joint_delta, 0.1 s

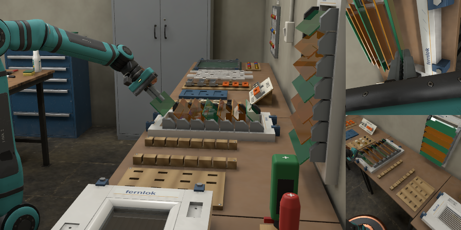R joints -42 -7 114 -47 59 -9, 591 287 107, 66 -25 -71, -68 21 -71, 4. Base. Camera 393 -1343 483, 14 96 -26, 99 -15 -1

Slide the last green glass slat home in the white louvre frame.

R501503499498497502496 B500500500
